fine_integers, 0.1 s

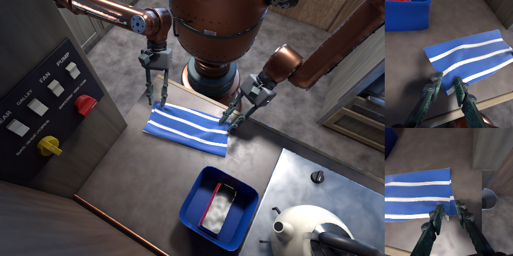R 518 5 29, 52 20 -83, 36 -93 0, 32. L 475 277 30, 56 -27 -78, -44 -90 0, 32. Camera 847 336 758, -36 -20 -91, -49 87 0
51828,517,2901,-28533,-5353,-8748,3190,47512,27709,2951,27597,-6449,9705,3188

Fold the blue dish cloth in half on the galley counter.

51751,192,4670,-28528,-5363,-8758,3187,47340,28085,4816,27599,-6415,9683,3193
